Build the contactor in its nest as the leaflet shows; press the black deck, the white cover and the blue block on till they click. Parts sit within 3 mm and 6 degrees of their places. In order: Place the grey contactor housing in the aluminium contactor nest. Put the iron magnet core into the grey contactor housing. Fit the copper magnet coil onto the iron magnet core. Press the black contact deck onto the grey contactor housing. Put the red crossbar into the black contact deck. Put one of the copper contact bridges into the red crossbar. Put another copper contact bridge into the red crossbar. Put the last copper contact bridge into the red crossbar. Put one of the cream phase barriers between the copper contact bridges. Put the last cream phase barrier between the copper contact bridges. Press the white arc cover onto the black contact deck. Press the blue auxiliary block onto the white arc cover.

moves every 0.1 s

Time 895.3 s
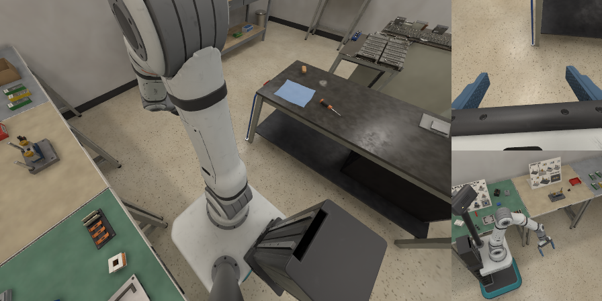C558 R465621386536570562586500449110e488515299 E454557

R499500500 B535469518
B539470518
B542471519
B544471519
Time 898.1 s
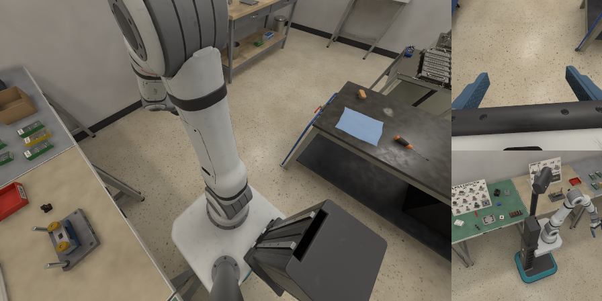C558 R465621386536570562586500449110e488515300 E454557

B507486521
hold
B501487518
B500487519
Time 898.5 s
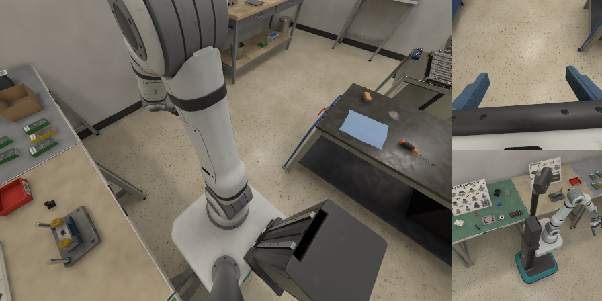C558 R465621386536570562586500449110e487515301 E454557

B500488524
R500500499 B501488530
B501488536
R499500500 B500488545
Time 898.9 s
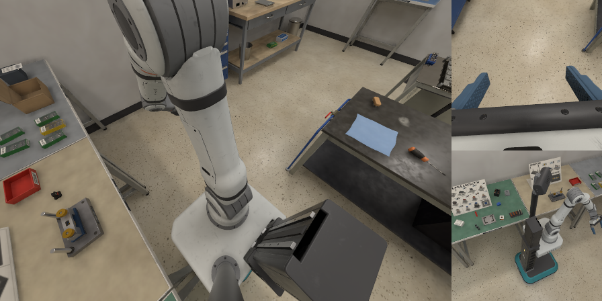C558 R465621386536570562586500449110e488515301 E454557

B500488552
B500489558
B500489567
R499500499500499500500 B499489574
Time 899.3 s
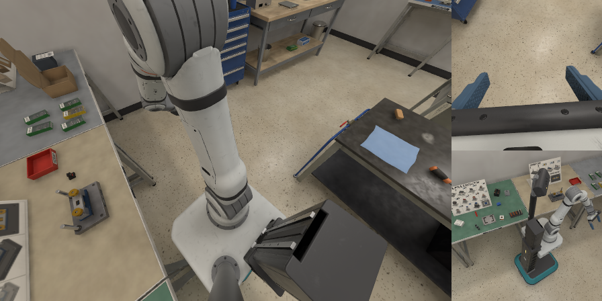C558 R464621386536570562586500449110e488515301 E454557

B500491579
B501492585
B500491593
R501500500 B500492602
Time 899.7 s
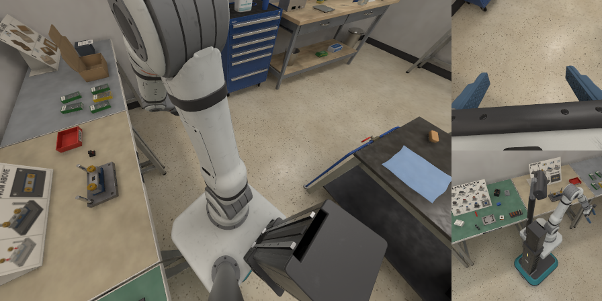C558 R464621385536570562587500450110e487515301 E454557

B500494607
B499494613
R500500500 B498494616
B502499613
